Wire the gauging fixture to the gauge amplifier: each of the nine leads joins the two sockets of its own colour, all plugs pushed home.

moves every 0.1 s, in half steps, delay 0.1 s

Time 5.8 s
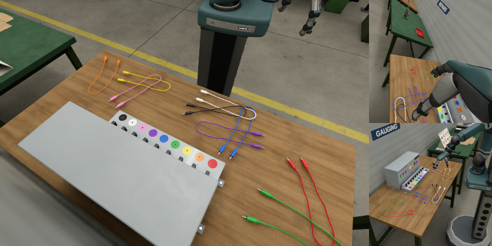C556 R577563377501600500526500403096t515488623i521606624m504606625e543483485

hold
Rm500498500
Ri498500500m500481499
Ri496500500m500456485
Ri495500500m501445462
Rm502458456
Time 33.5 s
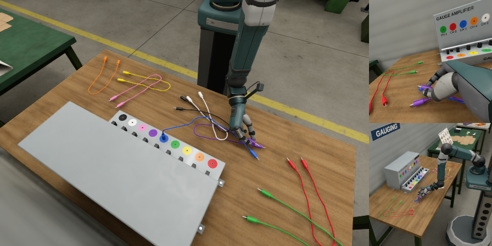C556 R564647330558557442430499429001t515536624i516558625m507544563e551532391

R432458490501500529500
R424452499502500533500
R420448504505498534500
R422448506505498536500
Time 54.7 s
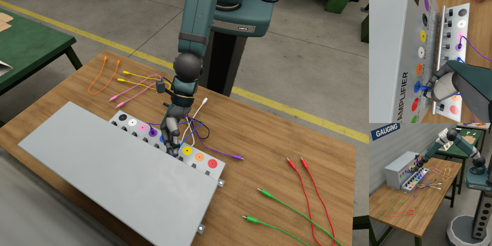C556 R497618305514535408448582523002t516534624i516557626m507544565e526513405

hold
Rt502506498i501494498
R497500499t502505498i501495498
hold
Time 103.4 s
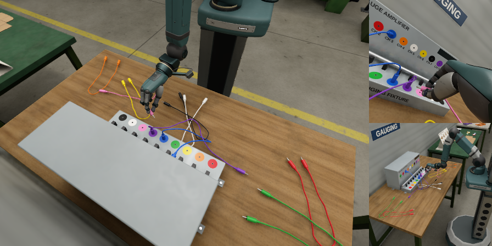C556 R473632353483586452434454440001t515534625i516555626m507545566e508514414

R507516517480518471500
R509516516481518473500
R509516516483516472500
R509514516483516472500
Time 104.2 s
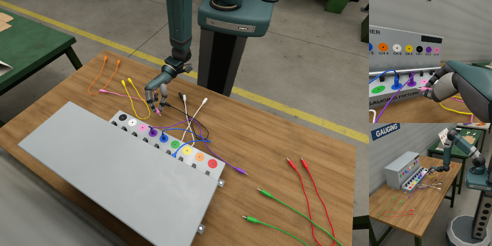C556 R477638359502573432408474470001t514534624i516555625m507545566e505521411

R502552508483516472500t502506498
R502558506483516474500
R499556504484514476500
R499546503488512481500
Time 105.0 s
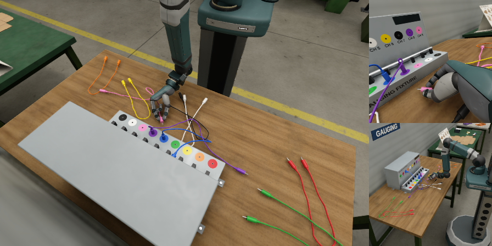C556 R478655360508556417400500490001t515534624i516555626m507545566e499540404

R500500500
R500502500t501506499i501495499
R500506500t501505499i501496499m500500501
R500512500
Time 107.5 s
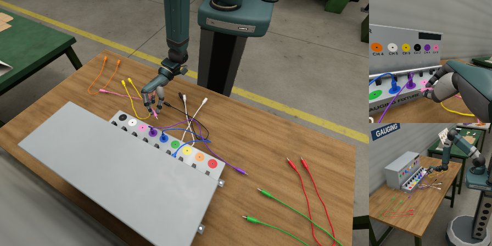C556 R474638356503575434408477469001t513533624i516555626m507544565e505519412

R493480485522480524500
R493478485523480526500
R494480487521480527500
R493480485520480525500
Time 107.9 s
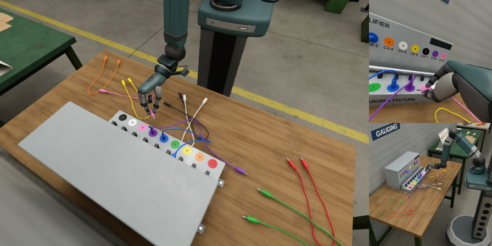C556 R472634353497585447419467452001t514533624i516555626m507544565e508514414

R493480485520480525500
R491480486520480525500
R494482487521480527500
R493480485521478527500t503507499
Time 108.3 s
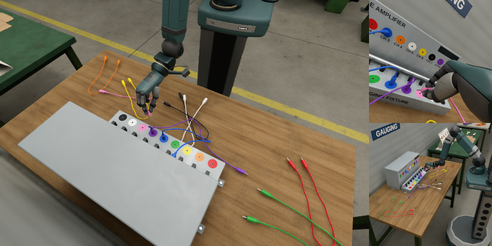C556 R470630351487590459433462436001t514533624i516555626m507544565e510511416

R493480485521478527500
R494482487520480525500
R494482487520480525500
R493482485519478526500
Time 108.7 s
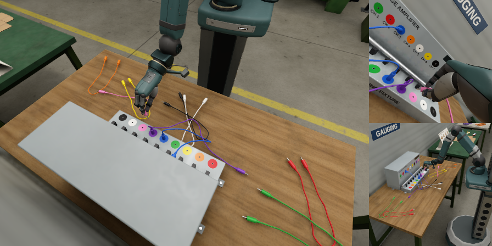C556 R468626348475592470452461421001t515533625i516555626m507544565e512508418

R495482485519478526500
R496482487520478525500t500508498
R494482487521478527500
R494486489519478527500
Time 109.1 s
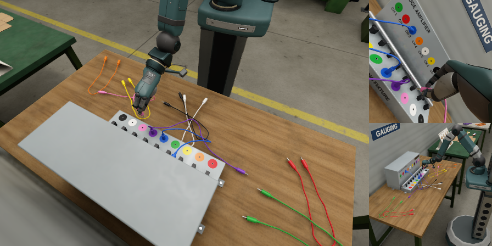C556 R466622346462590478472467410001t516533625i516555626m507544565e514506419

R494494489519478526500
R497506490519478526500
R498524494519478526500
R501542496519478526500
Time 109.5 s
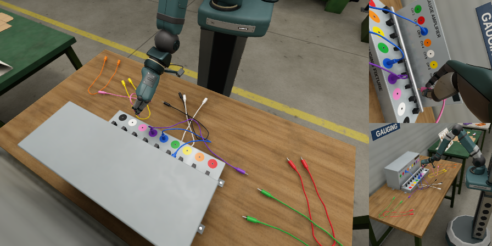C556 R465621344448584483492476403001t515534625i516555626m507544565e515506419

R501552497515480522500
R504554499512484517500
R503546501507490510500
R501532502506494505500
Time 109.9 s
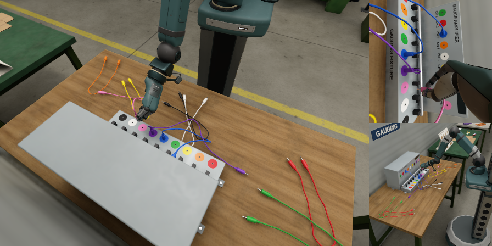C556 R465630343437576485509488401001t515534625i516555626m507544565e513512413

R500516500
R500506500501498502500
hold
hold
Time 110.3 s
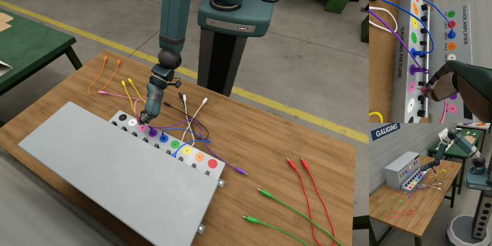C556 R465635343436575485512490401001t515534625i516555626m507544565e511515411

R500500500
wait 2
R504510499497498503500
R506520498494496508500
R506522498
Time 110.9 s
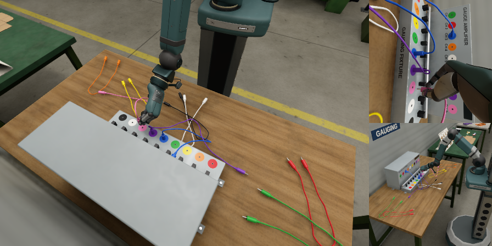C556 R465636343434574483513489401001t515534625i516555626m507544565e511516410

R502514499497498503500
R500510500
R500510500
R500506500
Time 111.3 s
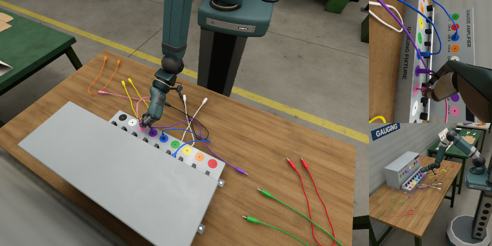C556 R465639343433572481514488402001t515534625i516555626m507544565e510519408

Rt501508498i501493498m500500501
Rt501509497i501491497m499500500
Rt501511497i501490497m500500499
Rt501514496i502487495
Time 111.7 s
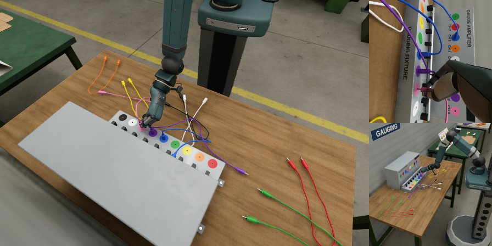C556 R465639343433572481514487402001t515534625i516555626m506544565e510520408

R501506502t503521493i504480492
R499510503t504526490i505475488
R499514504t504526489i505475488m500501499
R499516504502500499500t503520492i504480491
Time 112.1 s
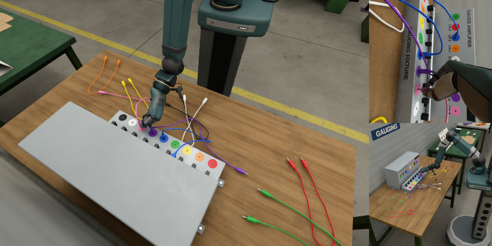C556 R465640343433572481514487402000t514536624i516554626m507544564e510520407

R499516504t503515495i503485494
Rt503509497i502490496m500499502
Rt503506498i502492497m500499503
Ri501491497m500499504
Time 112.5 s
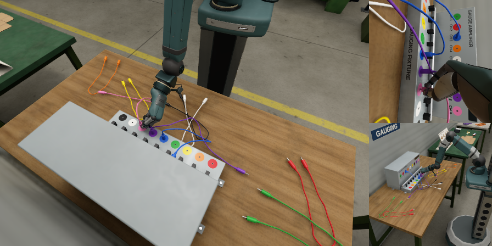C556 R466641343433572481514487402000t514536624i517555626m507545565e510521407

Rm500499504
R496504501503502497500i501492498
R496498499507504489500t502503500i500497499m500500504
R493494498510506484500t501499500i499503499m500500505
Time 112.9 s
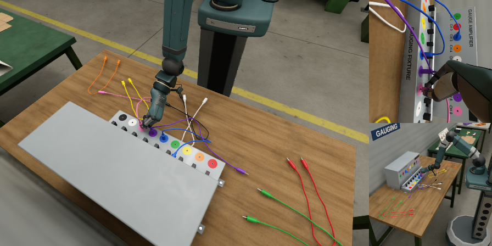C556 R466641343434573482513488402000t514536624i516555626m507543569e510521407

R491494497510508484500t501498500i499505499
R488492495510508484500i499505499
R488492495510508484500t501499500i500505500
R489492497512508484500i499505500
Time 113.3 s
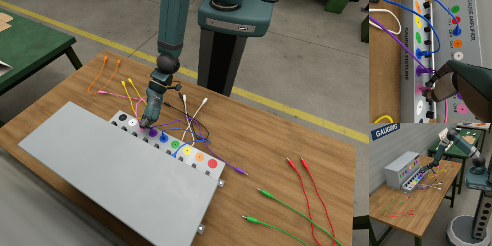C556 R465640343442581491507494400003t515533624i516559625m507543574e510518409

R491492497512508484500
R493492498508508487500i500500501
R496496499t499500500i500498501
Ri500498500
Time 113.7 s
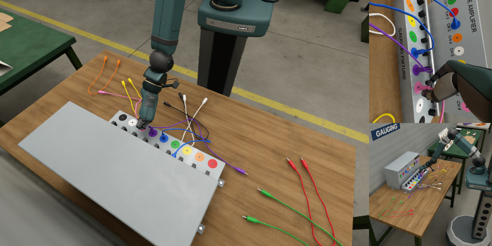C556 R463639343450587499502500400005t516533625i515562626m507543574e510516411

R500500500
Rt500506500i501494500
Rt500506500i501495500
Rt499501500i500497500
Rt501513495i502488495m500500499
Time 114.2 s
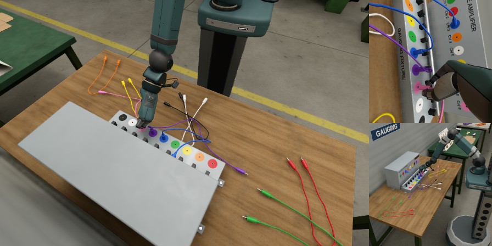C556 R463639343450587499502500400002t516534625i516559626m507544574e510516411

Rt502525489i504477489m500500497
Rt504534483i506469483
R501502502t504532484m500500497
R503506503i505468483m500500497
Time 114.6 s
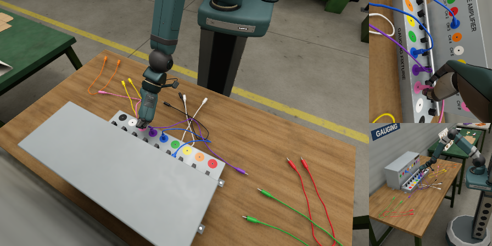C556 R463639343450587499502500400000t516536624i518558625m507544571e510516411

R504510505t504531485i505469483m500500497
R504516507m500500497
R502520508
R502522508m500500497
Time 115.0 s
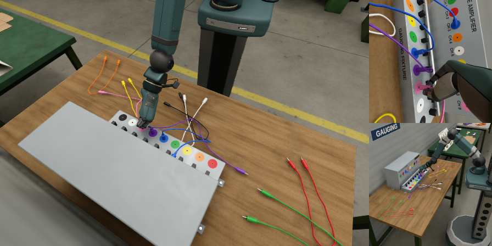C556 R464640343450586498502499400000t514537624i516558625m507544568e510516410

R503522510
R501524510m500500497
R498526507
R497526505
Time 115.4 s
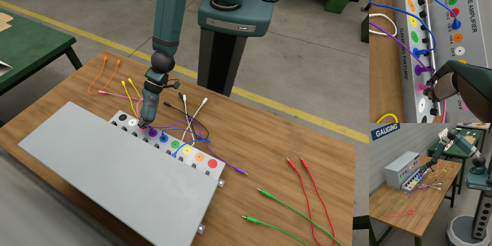C556 R464640344449586498502498400000t513537624i516558625m507544565e510517410

R497520503m500501498
R497520505
hold
hold
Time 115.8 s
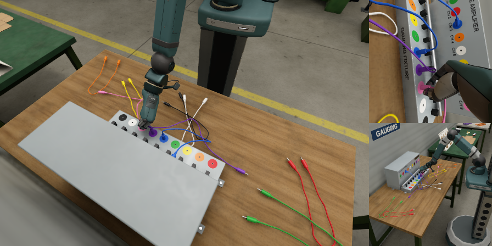C556 R464641343449586498502499400000t513537624i516558625m507545562e510518410

R496516501
R494514500
R494518502
R495522504
R494524502
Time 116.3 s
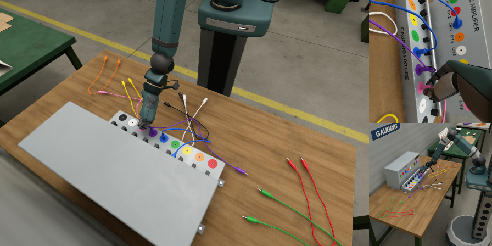C556 R464641343450586498502499400000t514537624i516558625m507545562e510518410

R492524501
R494522500
R496522499
hold
hold
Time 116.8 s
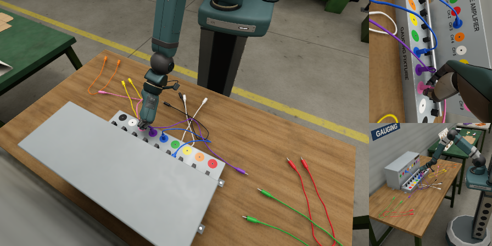C556 R463641343450586498502499400000t514536624i516557625m507545562e509518409

R498512501t503517494i503484494
R500502500t501500500i500499500
R500502500t500498500i500502500
R500502500t499496500i499504500
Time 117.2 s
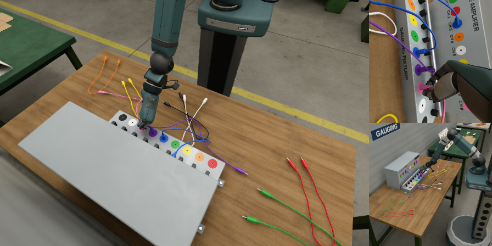C556 R463641343450587499502499400001t514535624i517558625m507545562e510518410

R506496500500498500500t500494500i499505500m500500502
R513488502t500497500i499503500
R522474504500496500500t501493500i499507500m500499507
R527464506m500499504
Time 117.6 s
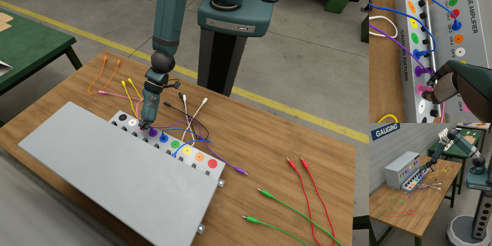C556 R465639343450587498503500400009t514530624i515563625m507545564e511516410

R528452516500498500500m499499507
R526444528500498500500m499500505
R522446529m499500505
R516458524m500500502
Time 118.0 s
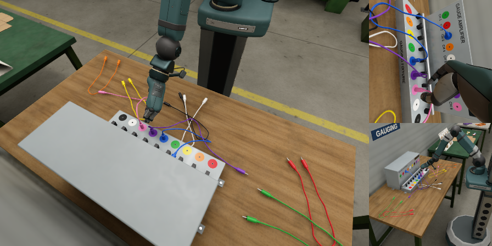C556 R471629347450587497505500400016t515525624i515569625m506543572e515508416

R509478514m500500502
R502492506
hold
hold
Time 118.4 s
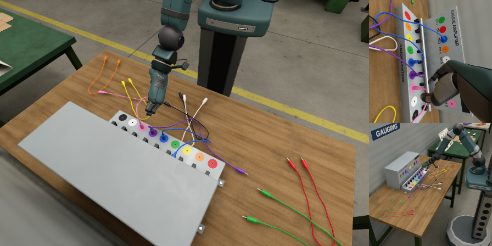C556 R473625350450587497505500400016t515525624i515569625m506543574e518503420

R515496500500498500500t500504500i500496500
R535490497499496498500t501507499i501493499m500500499
R556482497498494494500t500503500i500497500m500501500
R570478497497496490500t501509498i501491498m500500499
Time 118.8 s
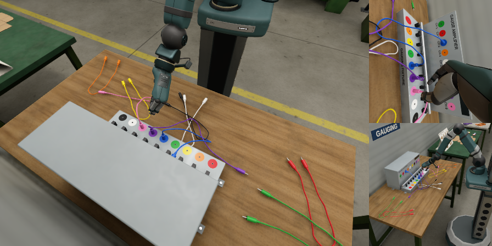C556 R477623349451587496507499400010t515529624i516565625m506543574e520502421

R584476492493500485500t500498500i500502500m500500501
R590476486491506480500t501508498i501492498m500500499
R590480478490510474500t499496501i499504501m500500501
R587486468489512472500
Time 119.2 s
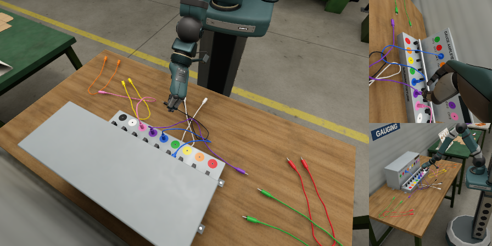C556 R494618347461592492505494400004t516533623i516560624m506543573e527497424

R585492458491512471500
R585496450491512471500t500497501
R584498446493512471500
R584500446493512471500
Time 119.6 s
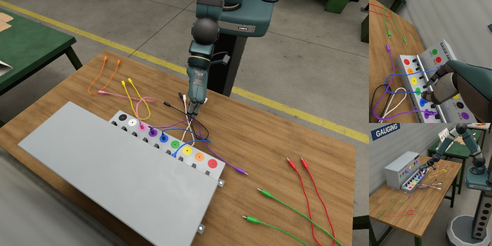C556 R512617338480597488494487401011t515529624i515565625m506543574e533496422

R582500447493512471500
R581504445493514471500
R576510442495516470500
R569520440497516470500
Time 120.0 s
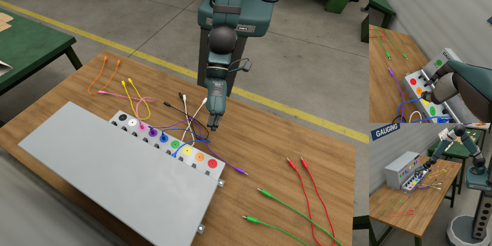C556 R529618327499599485482485403011t515528624i515565625m506543574e538499417

R560532437497518470500
R550542434497520470500
R542552432497522470500
R538558434497524470500
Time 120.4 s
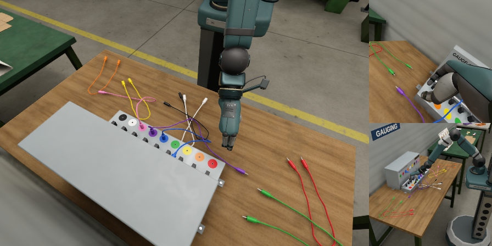C556 R541625314518597482466489407011t515528624i515565625m506543574e542507407

R531562440497524471500
R527562447497522471500
R518558463497520478500
R510554478496516482500
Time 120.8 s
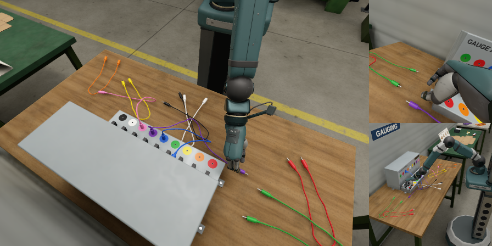C556 R548637301534591477450497414011t515528624i515565625m506543574e544521396

R503544491499510490500
R501532497498506494500
R500516500
R498506501
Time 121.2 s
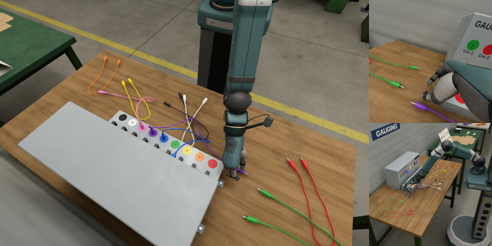C556 R549645299539588474444500417011t515528624i515565625m506543574e544530392

hold
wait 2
R505506509
R512514517502498499500
R516522524
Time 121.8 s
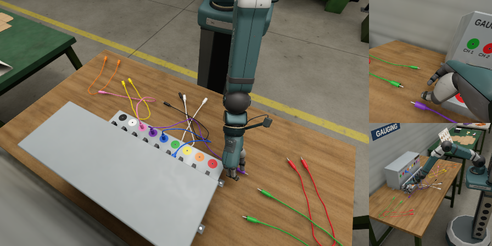C556 R549646300539588473444500417011t515528624i515565625m506543574e544530392

R517528526500496500500
R512532519
R507530510
R503526503
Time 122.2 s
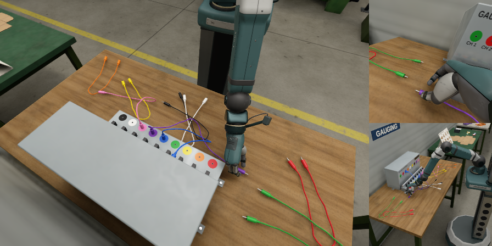C556 R552651304539588474445500416011t515528624i515565625m506543574e546532391

R501520502
hold
hold
Rt499506500i500496500
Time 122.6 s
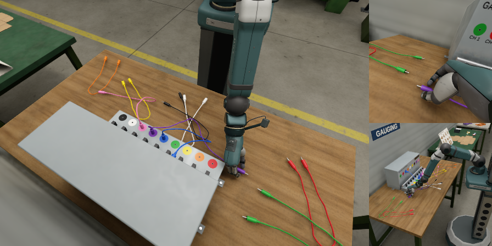C556 R553655305540588474445500416011t516528624i515565625m506543574e546535390

hold
hold
Rt499506499i500496500
Rt499506500i500496501
